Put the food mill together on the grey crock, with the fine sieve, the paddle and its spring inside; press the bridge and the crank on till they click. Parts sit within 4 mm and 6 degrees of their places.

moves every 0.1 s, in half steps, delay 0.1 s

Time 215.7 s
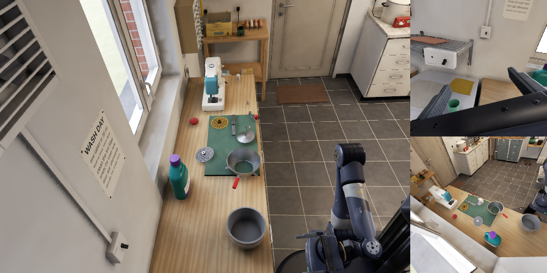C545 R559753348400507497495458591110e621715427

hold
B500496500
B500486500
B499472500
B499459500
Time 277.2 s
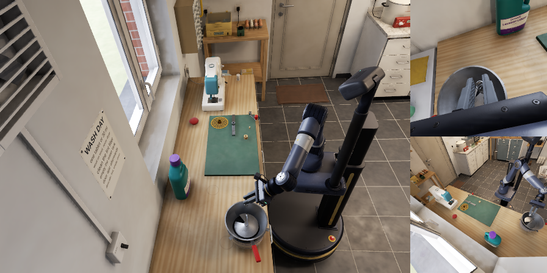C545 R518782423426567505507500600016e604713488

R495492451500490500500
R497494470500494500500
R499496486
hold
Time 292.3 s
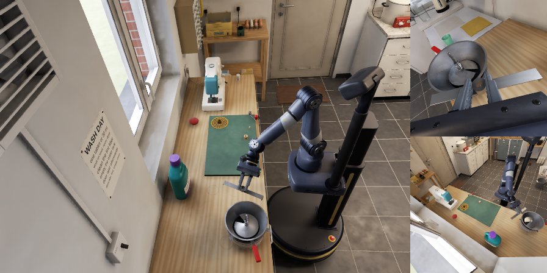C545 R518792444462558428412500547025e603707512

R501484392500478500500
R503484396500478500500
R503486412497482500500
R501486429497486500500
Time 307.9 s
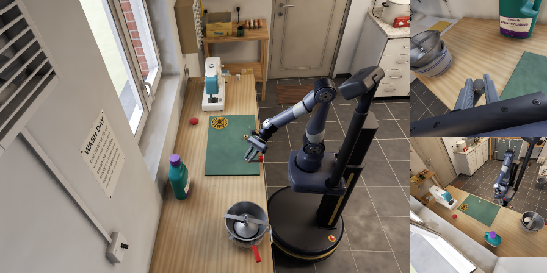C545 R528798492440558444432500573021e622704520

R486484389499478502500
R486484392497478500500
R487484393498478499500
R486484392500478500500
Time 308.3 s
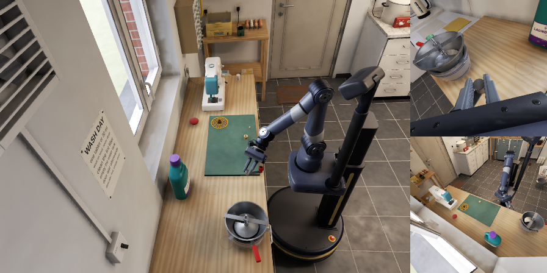C545 R526795471449558436422500563021e618704519

R486484392499478502500
R487482390499478502500
R486482392498478499500
R486484392498478499500
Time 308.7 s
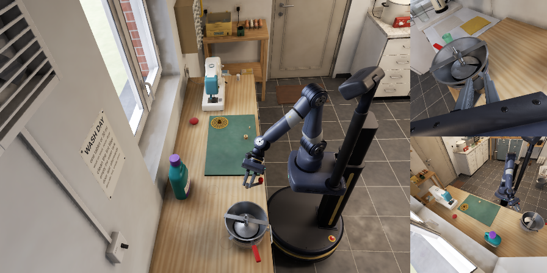C545 R523791448460558429413500549021e610706514

R487484393499478502500
R488484396499480502500
R486484400498480499500
R487486414498482499500
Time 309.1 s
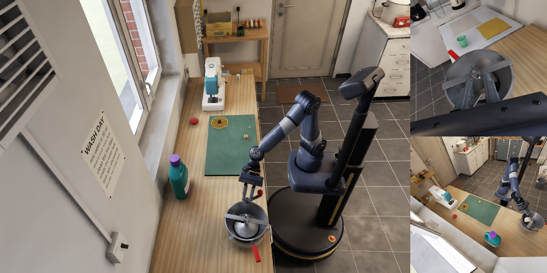C545 R521788425472558423406500535021e600709506

R491490431499486502500
R494492455499492502500
R498494472500494500500
hold
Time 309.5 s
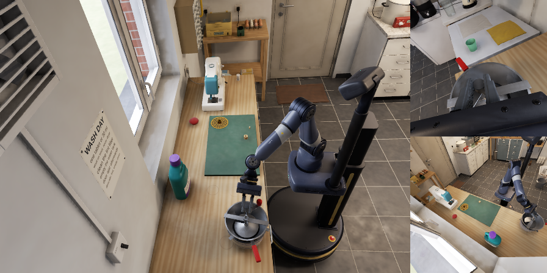C545 R519787411479558421403500526021e593713499

R500498497
hold
hold
hold
hold
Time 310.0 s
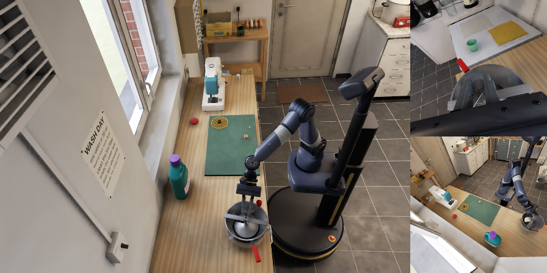C545 R519786410480558421403500525021e592713498

R502498504
R502498507
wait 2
R502498501
hold
R502500501
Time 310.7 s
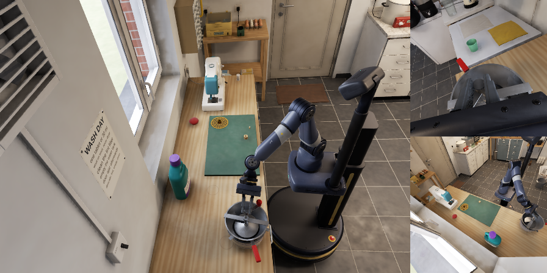C545 R519786411480558421403500525021e592713498

R500504503
R500510503
R500514503497500500500
R502514501
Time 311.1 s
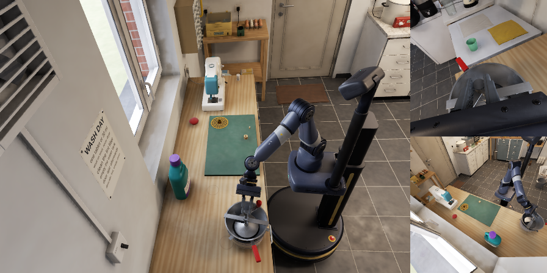C545 R519788411480557421403500525021e592713498

R502514501
R503516503
R503518503
R500520503
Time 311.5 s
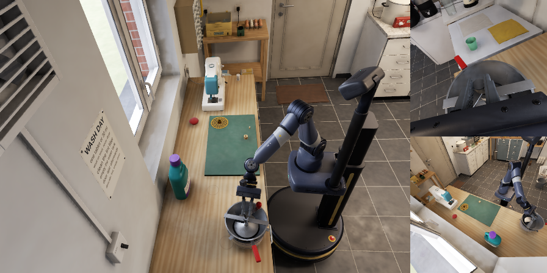C545 R519792411479557420403500525021e590714497

R502520501
R502516501
R502512501
R502512501
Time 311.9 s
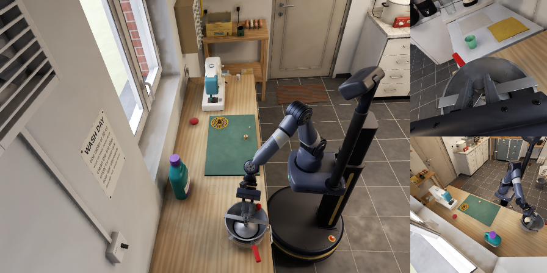C545 R519795411479556420403500525021e589715496

hold
hold
R502504501
R502496501
R503494503
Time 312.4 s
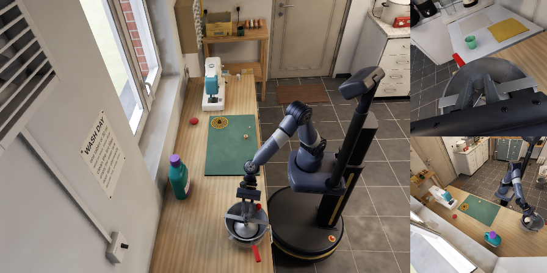C545 R519795410479556420403500525021e589715496

hold
hold
hold
R502496501500500500522
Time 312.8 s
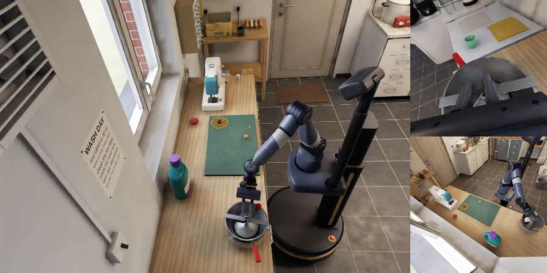C545 R519795411479557420403500525021e589715496

hold
hold
hold
hold
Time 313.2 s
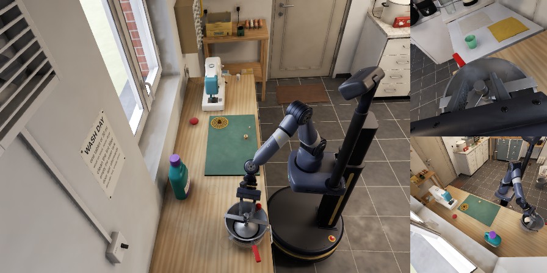C545 R519795410479557420403500525043e589715496

hold
R502496504
R504492511
R506482521
R509472529
R511462539
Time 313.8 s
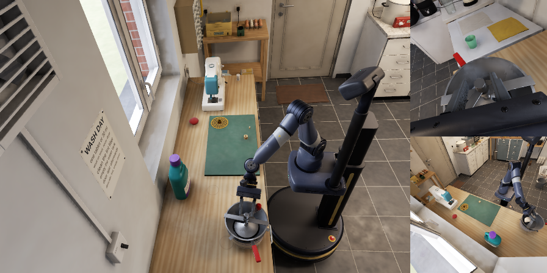C545 R519792413479557420403500525043e592713499

R513454552
R517448563
R519446570
R519448570
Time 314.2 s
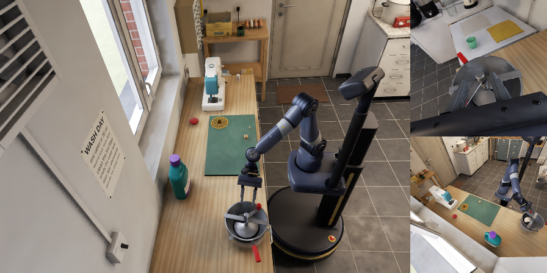C545 R522784423479557420403500525043e598709505

R517452565
R513464552
R509476535
R505486518
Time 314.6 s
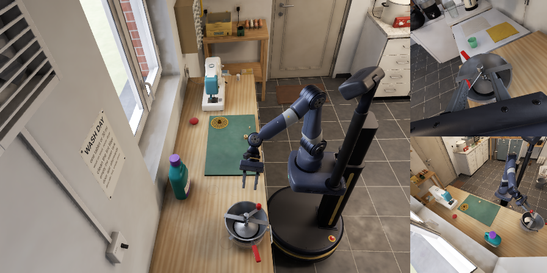C545 R525774436479557420403500525043e608706513

R503494508
R500498503
hold
hold
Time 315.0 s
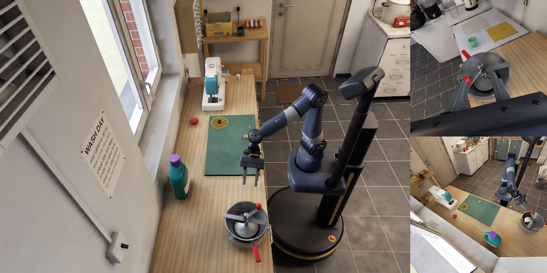C545 R526772439479557420403500525043e610706514

hold
hold
hold
hold
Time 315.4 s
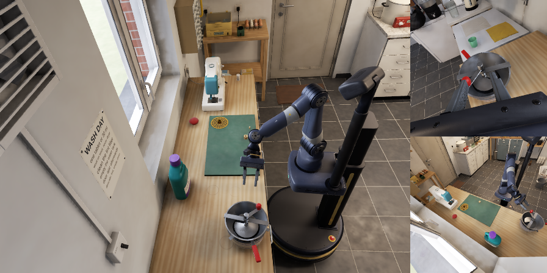C545 R526772438480557420403500525043e610706514

hold
hold
hold
hold
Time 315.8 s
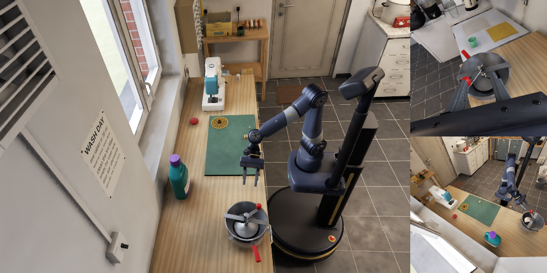C545 R526772438480557420403500525043e609706514

done
